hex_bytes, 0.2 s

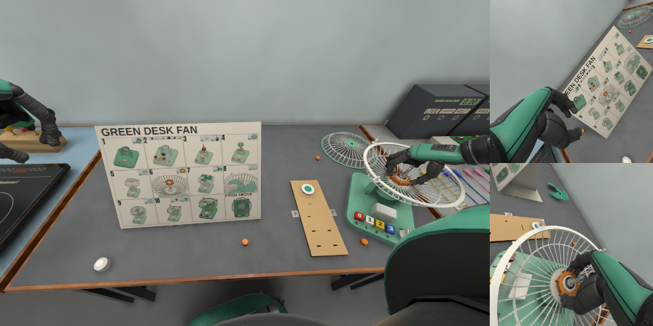R 481 394 331, 1 100 1, -66 0 75, 42, tips 14 21 124, 24 76 125, 6 80 125, -10 40 63, -21 39 57. L -324 189 208, 0 100 0, -30 0 -95, 26, tips 15 -27 124, 24 -67 125, 6 -67 125, -10 -40 66, -21 -39 59. Base. Camera 529, 2 72 69, 100 -3 0

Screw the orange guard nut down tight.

8087FC7FF80C801B01BE58008008008007F38008008008008017FF7F28058047F4800800800800800800BC3800800800800800800800800800800800800800800800800800800
